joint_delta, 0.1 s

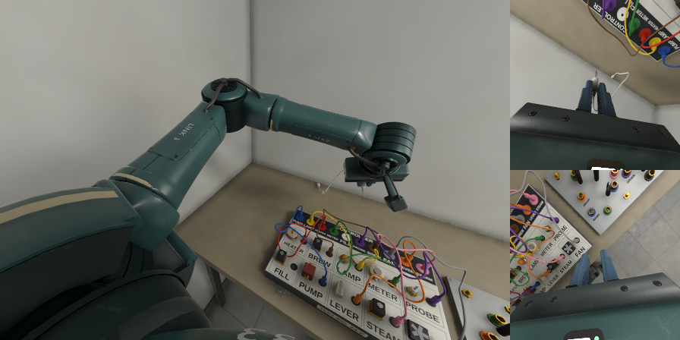R joints 115 61 -112 139 -97 83 -79, 349 -228 187, 24 -10 -97, -40 -92 0, 22. L joints 107 23 -103 98 -114 76 -72, 569 64 251, 62 6 -78, -38 89 -24, 11. Torso joints 444. Base. Head 40 34. Camera 97 57 540, 63 53 -56, 64 -76 0

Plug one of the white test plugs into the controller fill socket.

R500499500500500500500500 L493453473491517511393490
